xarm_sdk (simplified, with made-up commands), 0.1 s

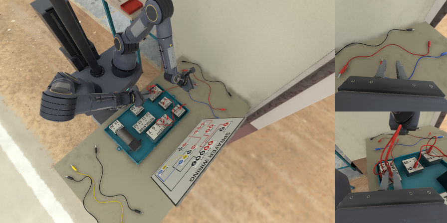R 325 108 71, 21 81 -54, 97 -25 1, 10. L 479 361 64, 38 63 -68, 85 -52 0, 26. Base. Camera 689 -186 946, -22 31 -93, 73 68 5
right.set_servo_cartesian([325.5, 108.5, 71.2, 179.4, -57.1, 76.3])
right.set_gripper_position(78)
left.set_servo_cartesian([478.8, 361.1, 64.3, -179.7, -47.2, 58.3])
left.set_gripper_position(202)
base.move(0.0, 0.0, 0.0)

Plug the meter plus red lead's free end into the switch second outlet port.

right.set_servo_cartesian([325.4, 108.3, 65.0, 179.8, -56.8, 75.8])
right.set_gripper_position(1)
left.set_servo_cartesian([455.3, 377.4, 43.3, -179.9, -54.6, 57.5])
